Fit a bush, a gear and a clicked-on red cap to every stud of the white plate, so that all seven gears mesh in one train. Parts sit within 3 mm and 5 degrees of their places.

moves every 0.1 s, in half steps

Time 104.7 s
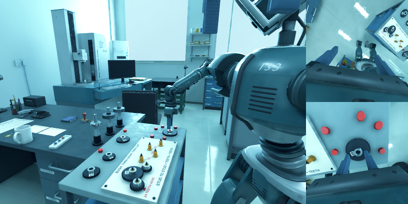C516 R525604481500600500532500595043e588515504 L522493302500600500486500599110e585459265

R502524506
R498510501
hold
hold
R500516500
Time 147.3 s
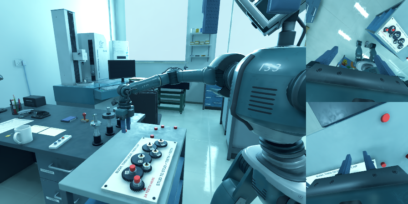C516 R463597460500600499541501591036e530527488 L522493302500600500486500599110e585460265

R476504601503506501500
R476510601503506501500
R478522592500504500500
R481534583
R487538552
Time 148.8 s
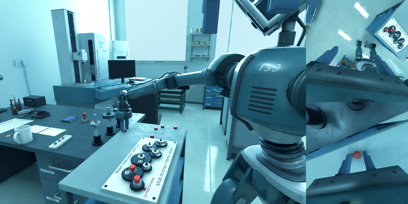C516 R457611489500600500545500590036e528533484 L522493302500600500486500599110e585459265

R500510500
hold
R500500500
R500500500500502500464
hold
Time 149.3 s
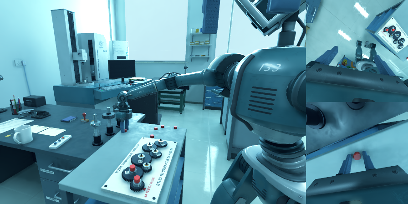C516 R456612489500600500545500589029e527534484 L522493302500600500486500599110e585459265

hold
hold
hold
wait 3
R502478496
R503454491
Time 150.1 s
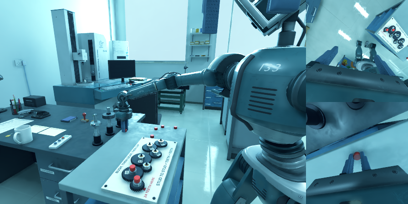C516 R457610489500600500545500589021e528533485 L522493302500600500486500599110e585460265

R509434474
R519428453
R526440432500496500500
R532460416500494500500
R535478409499494498500
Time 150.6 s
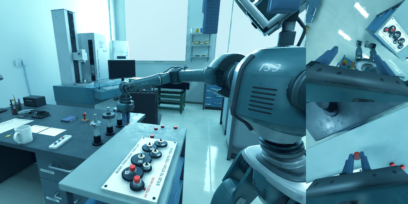C516 R462595474499600500543500590021e534527491 L522493302500600500486500599110e585459265

R536490406499494498500e501492502
R536496403e496492498
R538498402500496500500
R538500402499496498500
R536502403499496498500
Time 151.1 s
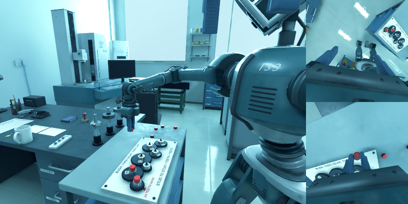C516 R472593448500600500539500592021e532526490 L522493302500600500486500599110e585459265

R536502403499494498500
R536500403
R536500406500496500500
R536500406500496500500
R536500406500494500500e458506456
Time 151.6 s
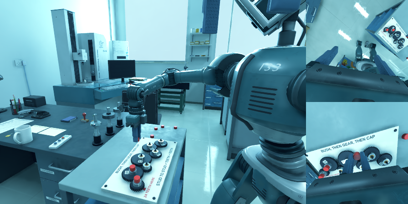C516 R482593421500600501536499593021e524529482 L522493302500600500486500599110e585459265

R534500404498494501500e458506451
R536502403498494501500e456508445
R536506411499496498500e458512441
R528508428499498498500e467512447
R520514448
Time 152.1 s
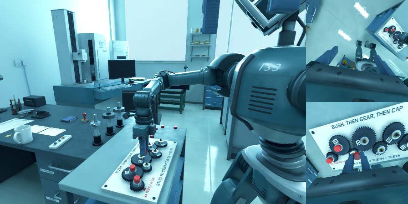C516 R491594397500600500531500595021e512531467 L522493302500600500486500599110e585459265

R511518473
R502520492
R498516501
R500510500
R500504500
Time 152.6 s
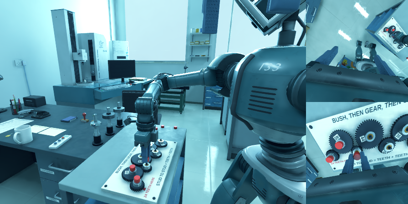C516 R492599393500600500531500595021e511533464 L522493302500600500486500599110e585459265

hold
hold
R500506500
R500514500
R502520499
R500522500
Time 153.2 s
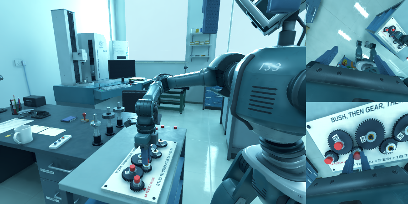C516 R492601393500600500531500595021e511534464 L522492302500600500486500599110e585459265

R500528500
R500534500
R500520500
hold
hold
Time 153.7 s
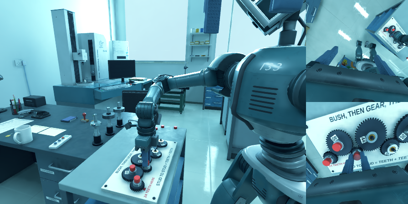C516 R492603393500600500531500595021e511535464 L522492302500600500486500599110e585459265

hold
R500510500
R500500500500500500510
R500500500500500500508
hold
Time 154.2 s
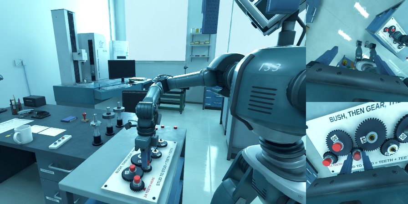C516 R492603393500600500531500595029e511535464 L522493302500600500486500599110e585459265

R500498500
R500494500
R500480507
R501468519500500500507
R504468548
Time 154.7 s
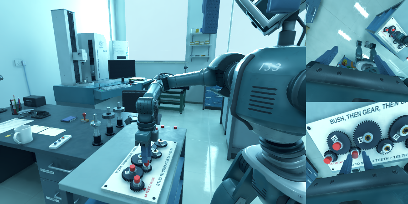C516 R492598396500600500531500595035e512533466 L522493302500600500486500599110e585459265

R506476580
R508486598
R507494599
R507498599
R508500598
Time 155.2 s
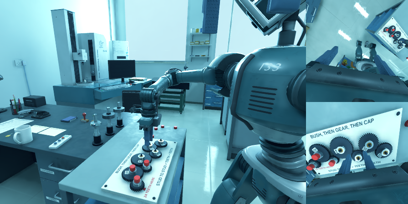C516 R495595423500600500531500595036e528529486 L522493302500600500486500599110e585459265

R508500598
R507500599
R507502599
R507504599
R505508598
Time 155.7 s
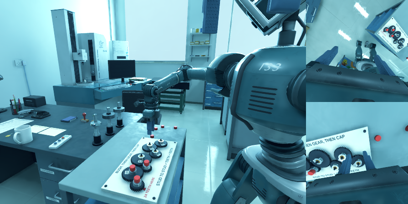C516 R497596450500600500531500595036e549524499 L522493302500600500486500599110e585459265

R507516596
R507530589
R504542574
R503544544
R502538521
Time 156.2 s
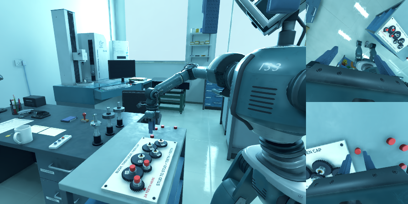C516 R498605469500600500531500595036e560522502 L522493302500600500486500599110e585459265

R501526504
R500512500
R500504500
hold
hold
R500518500
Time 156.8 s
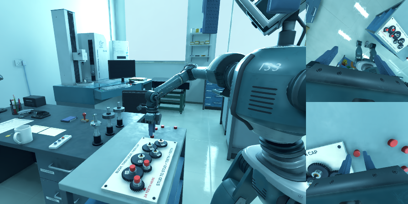C516 R498607470500600500531500595036e559523502 L522493302500600500486500599110e585459265

R502532499500500500464
R502524499
hold
R500500500
hold
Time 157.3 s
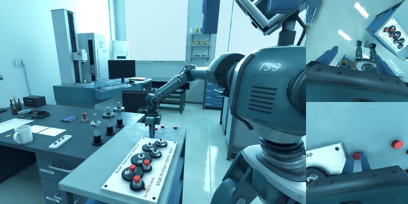C516 R499612470500600500531500595020e557524502 L522493302500600500486500599110e585459265

hold
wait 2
R499476498
R499448491
R495430467
R489426440
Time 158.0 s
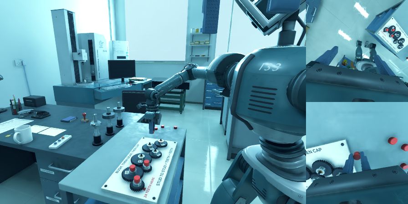C516 R498602466500600500531500595020e559522502 L522493302500600500486500599110e585459265

R483444417
R480464402e435508479
R480482395e421508469
R480492395e419510463
R479498394
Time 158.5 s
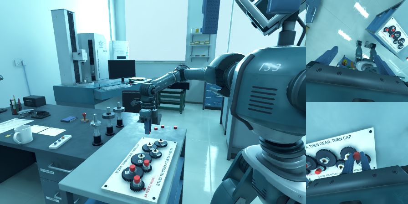C516 R493593440500600500531500595020e541525495 L522493302500600500486500599110e585459265

R479502391
R481504392
R478504396
R483508415
R489514440
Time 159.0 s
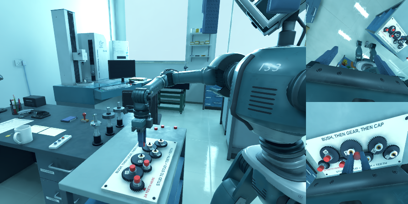C516 R487594412500600501531499595020e520530478 L522493302500600500486500599110e585459265

R493518468
R498520489
R500516500
R501510502
hold
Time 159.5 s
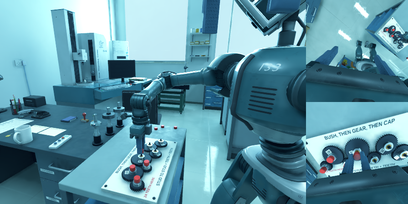C516 R486599408500600500531500595020e518532475 L522493302500600500486500599110e585459265

hold
hold
R500508500
R500516500
R500520500
R501522502e499500498
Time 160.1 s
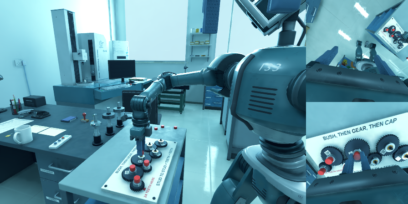C516 R486600408500600500531500595020e518533474 L522493302500600500486500599110e585459265

R501528502
R501534502
hold
hold
hold
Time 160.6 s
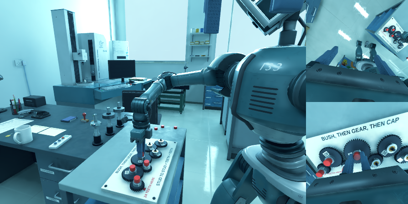C516 R486603408499600500531500595021e518533474 L522493302500600500486500599110e585459265

R501510502
R501500502499500498510
R501498502501500497508
R500498500500500500500
hold
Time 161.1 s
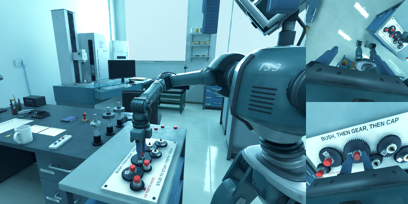C516 R486602408500600500531500595029e518533474 L522493302500600500486500599110e585459265

R500496500
R500482507
R503466519500500500507
R510466551
R515476584
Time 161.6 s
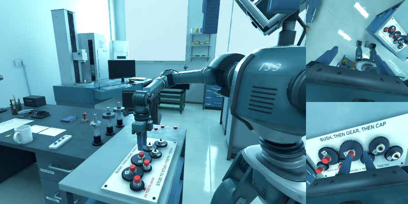C516 R488596416500600500531500595036e521530479 L522493302500600500486500599110e585459265

R518488599500502500500
R521494599500504500500
R522498601502504499500
R519500600
R518500599500502500500
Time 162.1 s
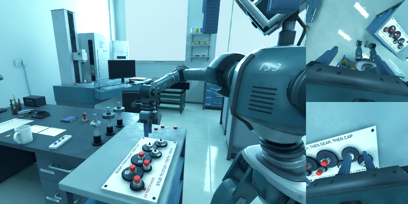C516 R494595444500600500534500594036e542525496 L522493302500600500486500599110e585459265

R519500600500504500500
R521500599
R521500599500502500500
R519502600
R518504599502504499500
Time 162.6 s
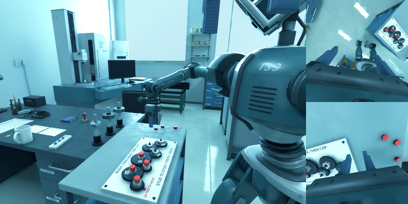C516 R500595472500600500536500593036e563520503 L522493302500600500486500599110e585459265

R518508599502504499500
R518516599500504500500
R517530590e529496504
R516544574e514502503
R510546547e500504500
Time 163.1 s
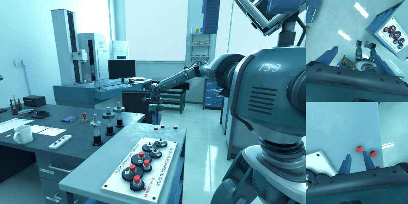C516 R504603495500600500538500592036e572518504 L522492302500600500486500599110e585460265

R505538521e494502502
R501526504e490504499
R497512499e493502500
Re498502501
R500500500
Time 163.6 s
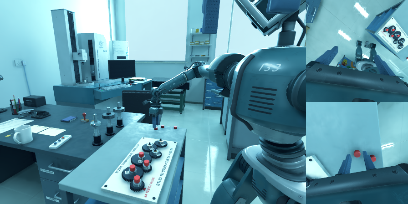C516 R505608497500600500538500593036e571519504 L522493302500600500486500599110e585459265

hold
hold
R502516499
R502528499500500500464
R500520500
R500508500
